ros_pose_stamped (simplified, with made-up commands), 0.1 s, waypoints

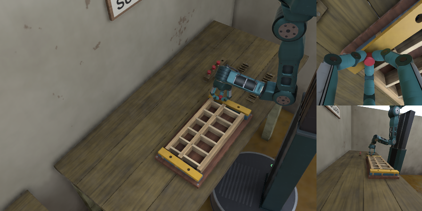R 293 -70 74, 3 -1 -100, -7 100 -1, 14, tips 0 -15 151, 13 7 150, -14 8 151. Base. Camera 102 968 1260, 30 -57 -77, -92 -39 -7
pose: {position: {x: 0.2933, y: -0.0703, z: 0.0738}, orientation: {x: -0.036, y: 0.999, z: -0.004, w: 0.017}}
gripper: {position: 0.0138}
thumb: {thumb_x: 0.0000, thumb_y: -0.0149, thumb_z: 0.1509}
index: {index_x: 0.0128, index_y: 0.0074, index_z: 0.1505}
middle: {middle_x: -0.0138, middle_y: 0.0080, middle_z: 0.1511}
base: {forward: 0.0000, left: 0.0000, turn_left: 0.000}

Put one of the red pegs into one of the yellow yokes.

pose: {position: {x: 0.2929, y: -0.0703, z: 0.0601}, orientation: {x: -0.036, y: 0.999, z: -0.001, w: 0.012}}
gripper: {position: 0.0116}
thumb: {thumb_x: 0.0000, thumb_y: 0.0081, thumb_z: 0.1369}
index: {index_x: -0.0152, index_y: -0.0086, index_z: 0.1294}
middle: {middle_x: 0.0151, middle_y: -0.0099, middle_z: 0.1293}
base: {forward: 0.0001, left: 0.0000, turn_left: 0.000}
